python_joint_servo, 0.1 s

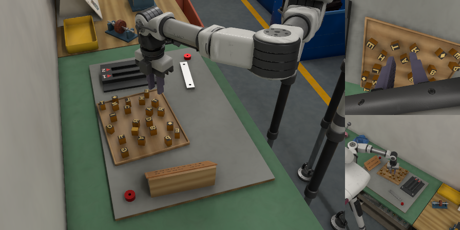R joints -53 102 94 117 81 81 83, 671 -42 108, 0 0 -100, -55 83 0, 27. Torso joints 627. Base. Camera 822 780 772, -17 -71 -68, -96 26 -3
arm.servo_j([-0.929, 1.783, 1.634, 2.050, 1.405, 1.418, 1.455])
arm.gripper.move(0.027)
torso.move(0.627)
base.move(0.000, 0.000, 0.000)

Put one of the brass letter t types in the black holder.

arm.servo_j([-0.898, 1.766, 1.674, 2.045, 1.445, 1.387, 1.352])
